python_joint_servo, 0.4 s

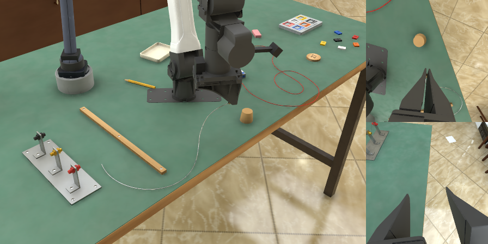R joints -48 -3 131 54 39 72, 322 -355 116, 56 53 -63, 79 -59 20, 75. L joints -21 -20 130 73 92 -106, 213 409 85, -5 2 -100, 100 8 -5, 5. Camera 991 253 604, -80 4 -60, 4 100 1
right.servo_j([-0.841, -0.059, 2.291, 0.948, 0.687, 1.260])
right.gripper.move(0.075)
left.servo_j([-0.362, -0.357, 2.265, 1.272, 1.604, -1.853])
left.gripper.move(0.005)

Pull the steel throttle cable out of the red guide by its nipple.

left.servo_j([-0.258, -0.223, 2.389, 1.145, 1.625, -1.894])
left.gripper.move(0.000)
